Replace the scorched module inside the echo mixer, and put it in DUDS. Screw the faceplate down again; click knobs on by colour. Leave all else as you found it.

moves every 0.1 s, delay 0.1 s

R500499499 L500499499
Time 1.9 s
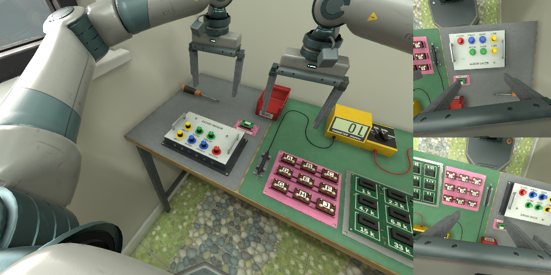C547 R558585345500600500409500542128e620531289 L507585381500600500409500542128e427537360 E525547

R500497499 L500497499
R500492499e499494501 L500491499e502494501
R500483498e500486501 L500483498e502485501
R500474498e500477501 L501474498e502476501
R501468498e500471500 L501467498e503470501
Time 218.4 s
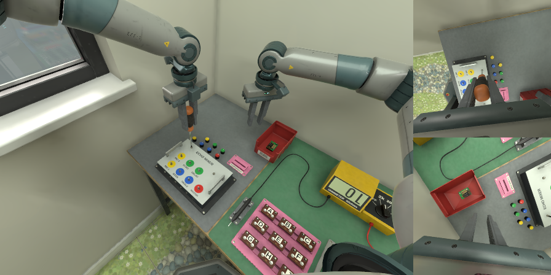C549 R548629378500600500402500480030e619559332 L485614360500600500584500554029e424508315 E488549

L499505498500578499500
L499505499500578499500e484527507
L499505499500578499500e486525506
L499505498500577499500e488525506
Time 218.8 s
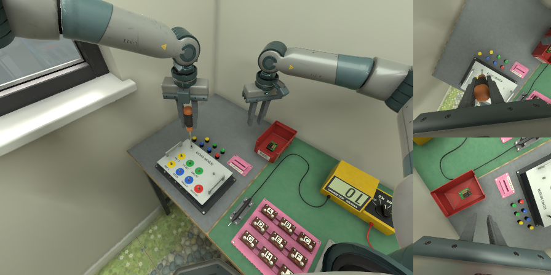C549 R548629378500600500402500480030e619559332 L485614360499600500596500471029e419515317 E488549

L499505498500577499500e487525505
L499505499500577499500e489525505
L499505499500578499500e490525505
L499505499500578499500e493523505
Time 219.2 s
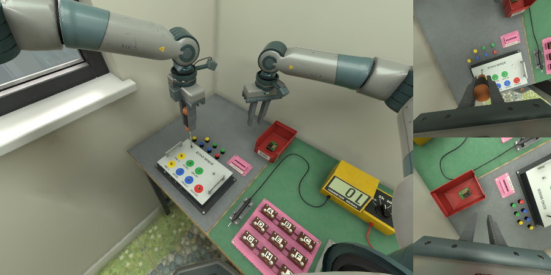C549 R548629378500600500402500480030e619558332 L485614360500600500541500409029e415521318 E488549

L499505499500578499500e492522504
L499505499500578499500e494521504
L499505499500578499500e495521504
L500505499500578499500e495520503
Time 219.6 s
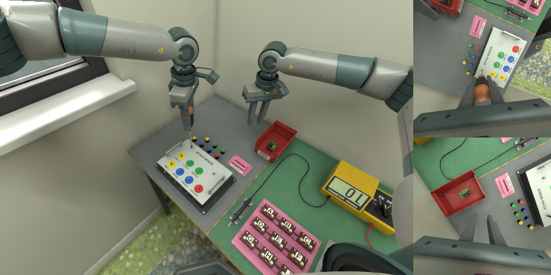C549 R548629378500600500402500480030e619559332 L485614360500600500457500410029e413526319 E488549

L500505499500577499500e496519503
L500505498500577499500e497518503
L500505498500577499500e497518503
L500505498501578499500e497518503
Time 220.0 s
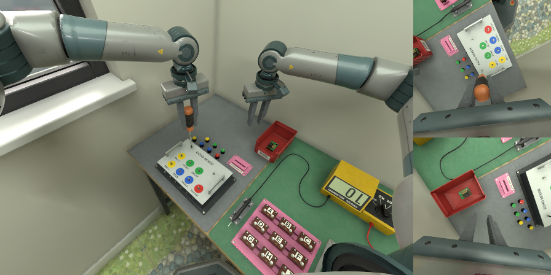C549 R548629378500600500402500480030e619558332 L485614360500600500404500473029e412530320 E488549

L499505498500574499500e497515502
L499505499500554499500e498514502
hold
hold
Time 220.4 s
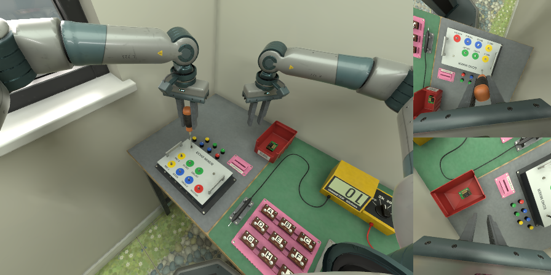C549 R548629378500600500402500480030e619559332 L485614360500600500407500537029e411533320 E488549

hold
L500505498500502500500
hold
hold
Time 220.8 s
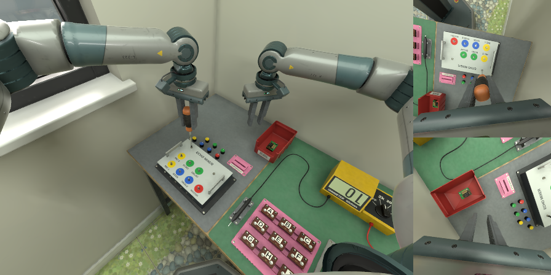C549 R548629378500600500402500480030e619559332 L485614360500600500409500541029e411534320 E488549

L499500498
L499495498500496499500
L499494499500477499500
L499494499500455500500
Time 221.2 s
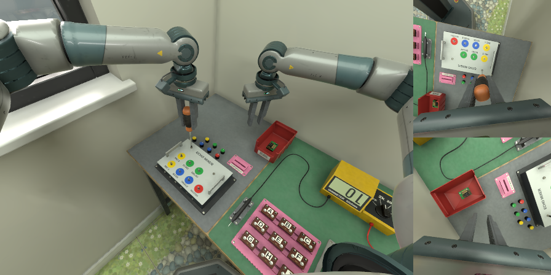C549 R548629378500600500402500480030e619558331 L485614360500600500406501535029e411533319 E488549

L499496498500438500500e503490499
L500498497500430500500e504489499
L499498498500426500500
L499498499500424500500
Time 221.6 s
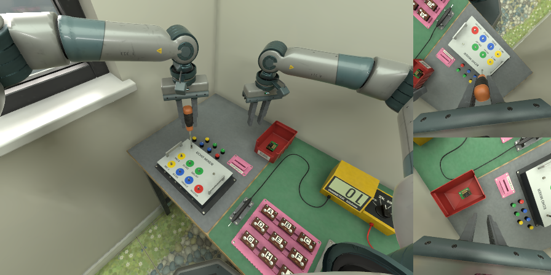C549 R548629378500600500402500480030e619558331 L485613360500600500407500463029e411529319 E488549

L499499499499423500500e505487498
L499499498499422500500
L499498498500422500500
L499499498500422500500
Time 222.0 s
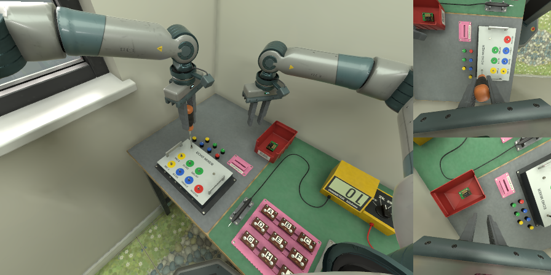C549 R548629378500600500402500480030e619558331 L485613360500600499468499405029e413524318 E488549

L500499498500422500500
L500499498500422500500e509485498
L500499498500422500500
L499498498500422500500
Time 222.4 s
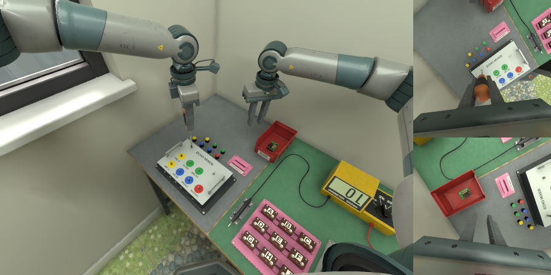C549 R548629378500600500402500480030e620558331 L485613359500600500552499415029e415519317 E488549

L499499498500422500500e512482497
L499499499500422500500
L500499499500422500500
L500498499500422500500
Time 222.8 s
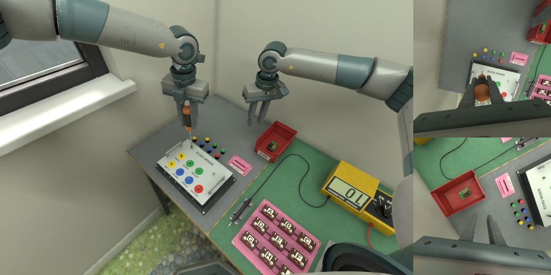C549 R548629378500600500402500480030e619559331 L485614359501600500599499485029e419513316 E488549

L500498499500422500500e519480495
L500499499500422500500
L499499499499422500500
L499498500499423500500
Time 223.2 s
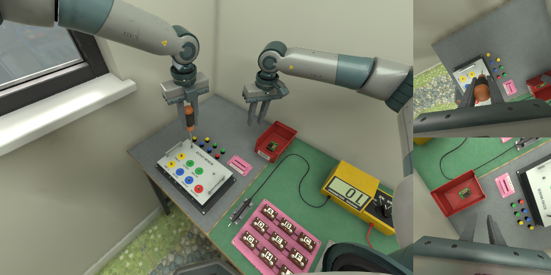C549 R548629378500600500402500480030e619558331 L485613359501600500575500566029e425505314 E488549

L499498500500441500500
L499498499500465500500
hold
hold
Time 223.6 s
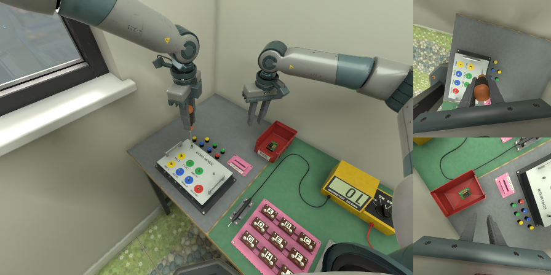C549 R548629378500600500402500480030e619558331 L485613360501600500532500595029e429501312 E488549

L499499499500499500500
hold
L499501499
L499506499500501500500
L499508499500511500500e493517508
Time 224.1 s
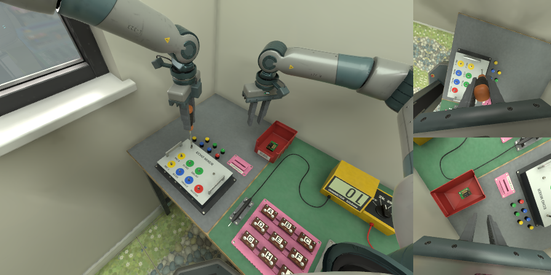C549 R548629378500600500402500480030e619558331 L485613360500600500531500595029e429502312 E488549

L499507499500532500500e486524510
L500505498501553500500e481528511
L499505498500568500500e479530510
L499505498500575499500e480530509
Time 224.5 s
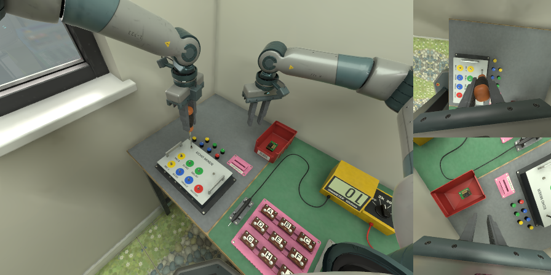C549 R548629378500600500402500480030e619559332 L485615360499600500563500577029e424508315 E488549

L498505499499578499500
L498505499500578499500
L499505499500579499500
L499505499500579499500
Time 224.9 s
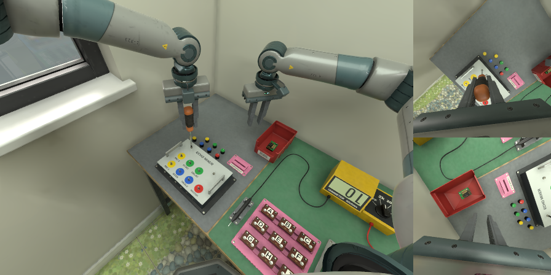C549 R548629378500600500402500480030e619559332 L485614360499600500600501503029e419515317 E488549

L499505499500579499500e490524506
L498505499500579499500
L499505499500579499500
L499505499500579500500
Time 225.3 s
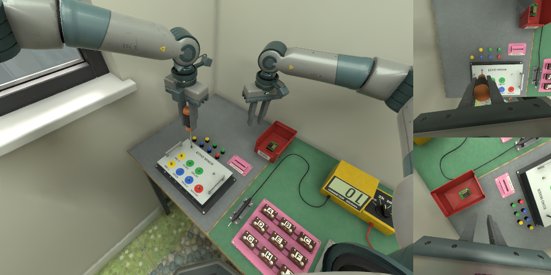C549 R548629378500600500402500480030e619559332 L485614360500600500566500425029e415521318 E488549

L499505499500579500500
L499505499500579499500e494521504
L499505499500579499500e494519503
L499505499500578499500e495518503
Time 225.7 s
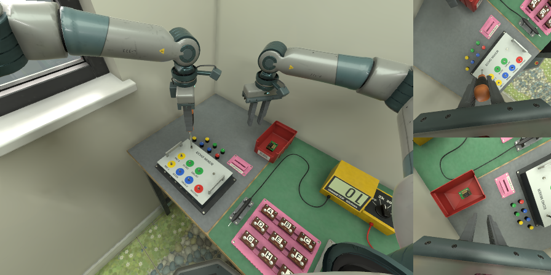C549 R548629378500600500402500480030e619559332 L485614360499600500485500401029e413526319 E488549

L499505499500577500500e496518503
L499505499500576500500e497518503
L499505499500576500500e497519503
L499505499500575500500e498518503
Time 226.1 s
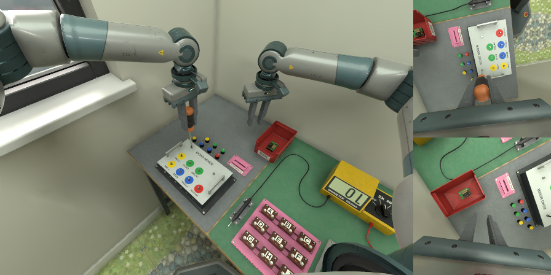C549 R548629378500600500402500480030e619559332 L485615360500600500415500447029e412530320 E488549

L499505499500575500500e497516502
L499504499500571500500e498515502
L499500499500552500500e499508501
L499495499500526500500
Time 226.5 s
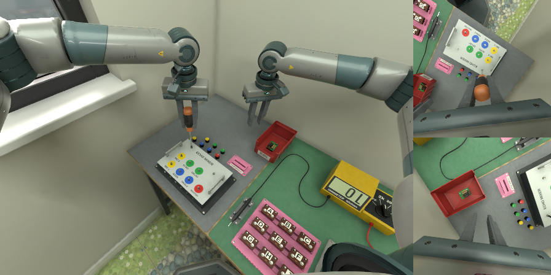C549 R548629378500600500402500480030e619559332 L485614360500600500403500524029e411534320 E488549

L499494499500490500500
L499494499500459500500
L499496498500439500500e503491499
L499498498500430500500e503491499
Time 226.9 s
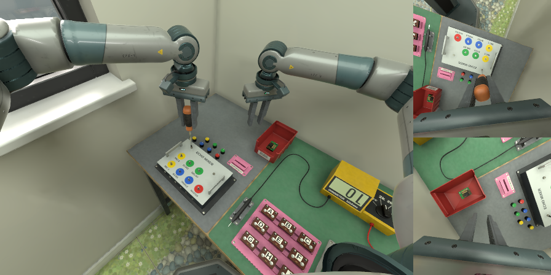C549 R548629378500600500402500480030e620558331 L485613360500600500401500513029e412532319 E488549

L499498498500427499500
L499498499500426500500
L499499498500425500500e505489499
L499499498500424500500
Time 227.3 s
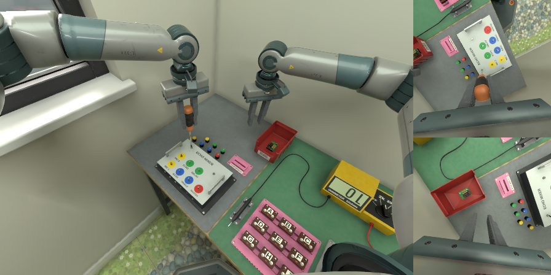C549 R548629378500600500402500480030e620558331 L485613360500600500423500437029e412528319 E488549

L499499498501423500500
L500498498501422500500e507485498
L499499498500422500500
L500499498500422500500
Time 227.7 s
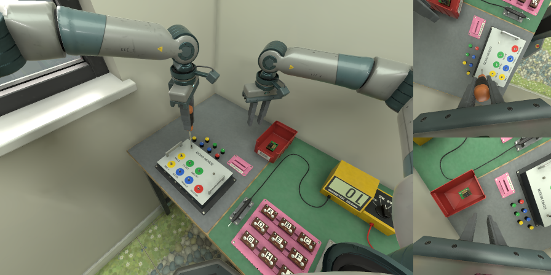C549 R548629378500600500402500480030e620558331 L485613360500600500498500400029e414523318 E488549

L500499498500422500500e509485498
L500499499501422500500
L499498499501422500500
L499499498500422500500e512482496
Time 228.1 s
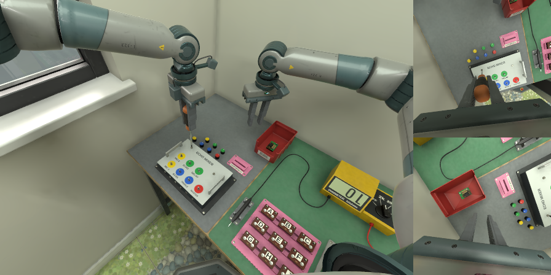C549 R548629378500600500402500480030e619558331 L485614359500600500575500434029e417518317 E488549

L500498499500422500500
L500499499500422500500
L500498499500422500500
L499499499501422500500
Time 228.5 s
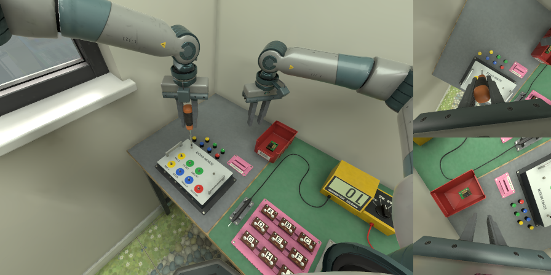C549 R548629378500600500402500480030e619558331 L485613359500600500599500516029e421511315 E488549

L499499499501422500500
L499498499500423500500e522479494
L500498499500439500500
L500498499500463500500
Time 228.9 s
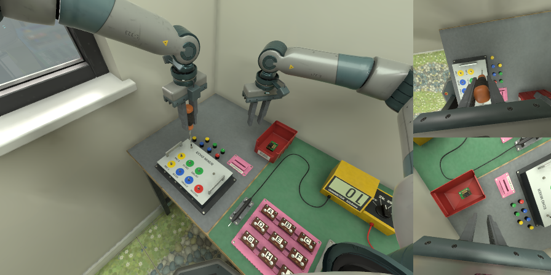C549 R548629378500600500402500480030e619558331 L485613359500600500552500585029e427503313 E488549

L499499499
hold
L498499499500498500500
hold
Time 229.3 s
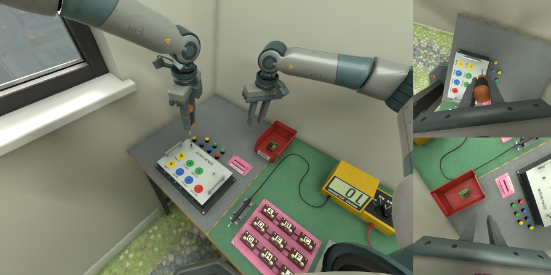C549 R548629378500600500402500480030e619558331 L485613360500600500532500595029e428502313 E488549

hold
hold
L501499498500501500500
L501500498500502500500
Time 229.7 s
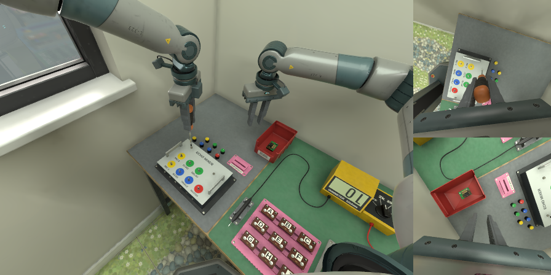C549 R548629378500600500402500480030e619558331 L485613360500600500531500595029e429502313 E488549

L501505498
L500511498500505500500
L499510498500524499500
L499507497500547499500
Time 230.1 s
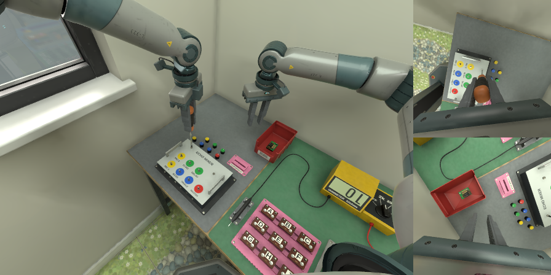C549 R548629378500600500402500480030e619558331 L486615360499600500539500592029e429504314 E488549

L498504497500565499500
L498504497500574499500
L498504498500577499500
L498504498500578499500
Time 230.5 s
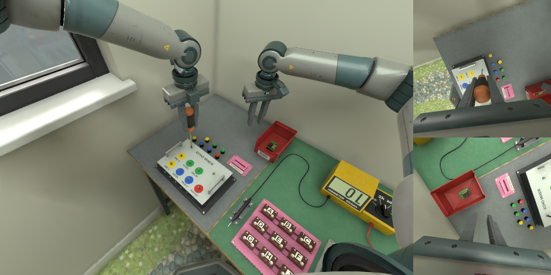C549 R548629378500600500402500480030e619558332 L485615359499600500592500540029e422511316 E488549

L498504499500578499500e485526507
L498504499500578499500
L498504499500579499500
L498504499500579499500
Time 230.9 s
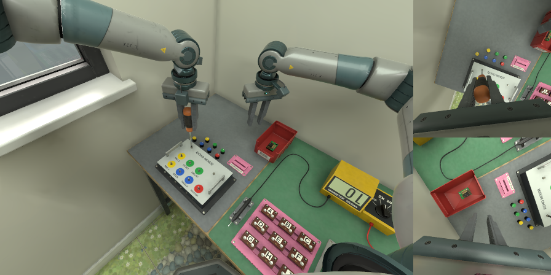C549 R548629378500600500402500480030e619559332 L485616359499600500590501456029e418517317 E488549

L498504500500579499500
L499504500500579499500e492523505
L499504500500579499500e493521504
L499504500500578499500
